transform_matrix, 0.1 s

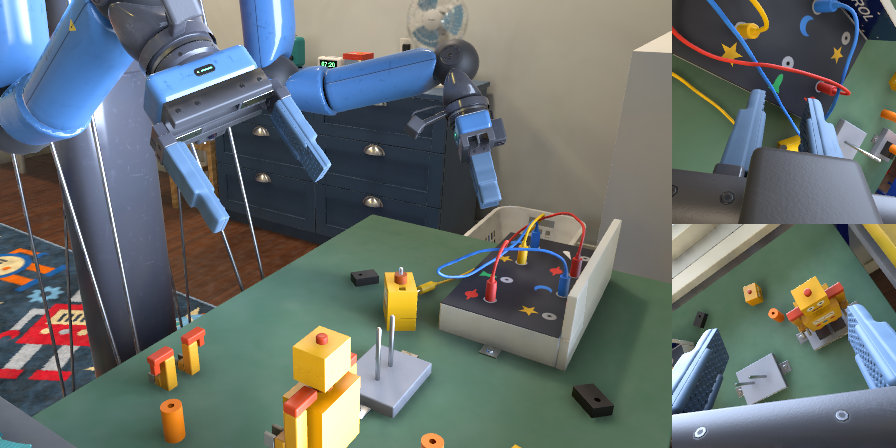R 458 -241 287, 71 -5 -71, -29 -93 -23, 94. L 492 227 149, 46 -34 -82, 32 -80 51, 30. Base. Camera 768 -595 444, -52 77 -38, 83 56 0
right matrix: 0.647 -0.291 0.705 0.458 -0.365 -0.930 -0.048 -0.241 0.670 -0.226 -0.707 0.287; gripper: 0.094
left matrix: 0.826 0.324 0.461 0.492 0.500 -0.798 -0.337 0.227 0.259 0.509 -0.821 0.149; gripper: 0.030
base: 0.000 0.000 0.000

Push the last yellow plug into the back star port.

right matrix: 0.647 -0.291 0.705 0.458 -0.365 -0.930 -0.048 -0.240 0.670 -0.226 -0.707 0.287
left matrix: 0.812 0.421 0.404 0.483 0.571 -0.718 -0.399 0.217 0.122 0.554 -0.823 0.151
